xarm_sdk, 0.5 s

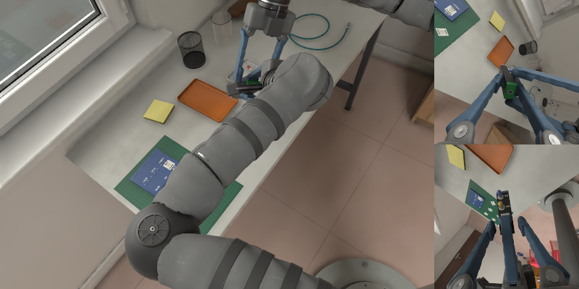R 634 100 233, -18 48 -86, -40 -84 -38, 54. L 631 112 210, 70 -1 -71, 59 -55 59, 19. Camera 195 387 807, 50 -18 -85, -52 -84 -12
right.set_servo_cartesian([634.2, 99.6, 232.7, -156.4, 20.0, -17.1])
right.set_gripper_position(372)
left.set_servo_cartesian([631.3, 112.3, 210.2, 140.0, -22.2, 64.6])
left.set_gripper_position(131)

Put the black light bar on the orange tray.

right.set_servo_cartesian([632.6, 102.9, 226.7, -156.6, 20.3, -17.2])
right.set_gripper_position(98)
left.set_servo_cartesian([630.6, 111.9, 210.5, 140.4, -22.4, 64.5])
left.set_gripper_position(0)
